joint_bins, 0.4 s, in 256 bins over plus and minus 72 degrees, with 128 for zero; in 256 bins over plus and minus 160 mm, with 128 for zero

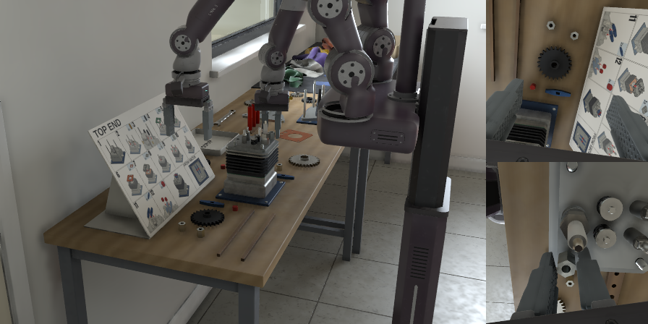R joints -40 7 50 100 0 24 115, 300 10 171, -1 0 -100, 97 24 -1, 24. L joints 17 21 18 102 0 40 -108, 422 303 251, -1 0 -100, 100 0 -1, 90. Torso joints 839. Base. Camera -159 1514 694, 32 -88 -36, -94 -34 0

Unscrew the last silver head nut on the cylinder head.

128 129 128 128 127 128 124 33 128 128 128 128 128 128 128 245 128 128 128 128
